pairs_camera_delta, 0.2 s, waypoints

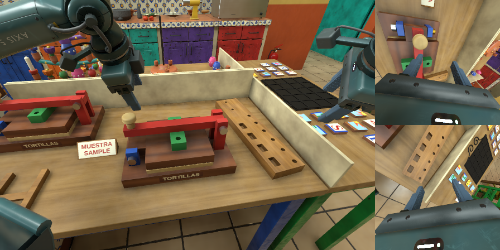R 306 -50 383, 9 36 93, 37 -88 30, 70. L -130 -81 449, 8 46 88, -9 -88 47, 70. Base. Head 20 38. Camera 424, 0 -79 -61

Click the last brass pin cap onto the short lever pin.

R: position x=+0 y=+0 z=+0 | L: position x=-6 y=-15 z=-3 rotation rx=+5.5 ry=+1.1 rz=+0.2 | base forward=+0 left=+0 turn_left=+0.0 | head pan=-0.1 tilt=+0.0
